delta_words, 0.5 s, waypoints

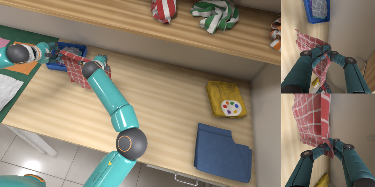R -138 721 617, 2 68 74, 13 -73 67, 0, tips 0 -3 144, 12 3 147, -12 4 147. L -350 711 668, 29 66 69, 14 -75 65, 0, tips 0 0 140, 12 -3 144, -12 -6 145. Base. Camera 1842, 5 84 53, 100 -6 0

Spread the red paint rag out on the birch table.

R right 6 down 17 away 28 cw 1 tipright 1t500527482i500477486m500475486 L right 5 down 18 away 27 ccw 1 tipleft 1t500482489i500516490m500519489
